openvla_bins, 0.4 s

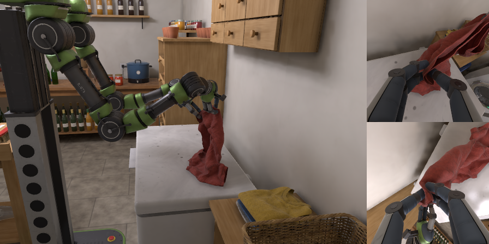R 137 -56 1171, 28 60 75, -57 73 -37, 0, tips 0 -8 145, 12 3 147, -12 4 146. L 82 -28 1326, 65 72 -24, -37 2 -93, 0, tips 0 4 146, 12 -6 147, -12 -5 147. Base. Camera 1484, 1 -95 -32

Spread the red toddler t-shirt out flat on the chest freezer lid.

118 122 125 126 130 128 0 128 128 128 128 128 128 128 128 128 126 90 141 145 124 133 1 128 128 128 128 128 128 128 128 128 128 128 128
